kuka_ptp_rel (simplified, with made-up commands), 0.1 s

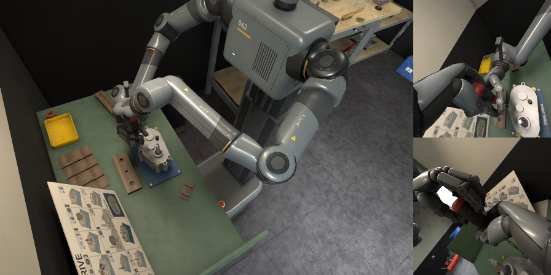R joints 17 50 -51 83 -9 47 139, 504 -88 1084, -31 95 -1, 95 31 0, 4, tips 17 36 124, 24 57 125, 6 57 125, -14 57 121. L joints 60 31 -62 107 56 -64 20, 515 -114 1138, -1 1 -100, -46 89 1, 40, tips 17 -19 123, 26 -75 124, 6 -75 124, -13 -40 66. Torso joints 844. Base. Camera 698 392 1807, -42 -39 -82, -77 63 10

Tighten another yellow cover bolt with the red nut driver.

R: PTP_REL {A1 -0.01, A2 0.00, A3 0.00, A4 0.06, A5 -0.02, A6 -0.07, A7 0.00}
R: GRIP(3.3)
L: PTP_REL {A1 -0.71, A2 -2.33, A3 -0.89, A4 0.30, A5 -7.52, A6 -6.35, A7 12.76}
L: GRIP(39.9)
